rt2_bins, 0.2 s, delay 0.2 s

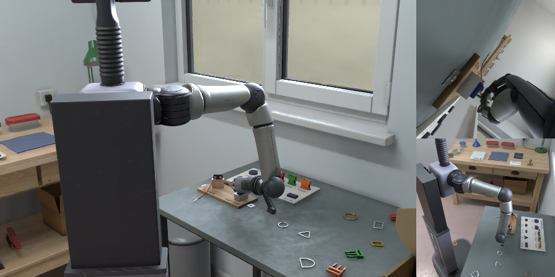R 321 -380 61, 95 -9 -30, 9 100 0, 0, tips 13 33 91, 16 44 93, 6 38 52, -8 37 46. Base. Camera -1234 -214 742, 95 -3 -31, -4 -100 -2

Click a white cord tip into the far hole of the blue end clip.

0 128 128 128 128 128 128 255 127 120 132 127 136 132 128 128 128 128 128 128 128 128 128
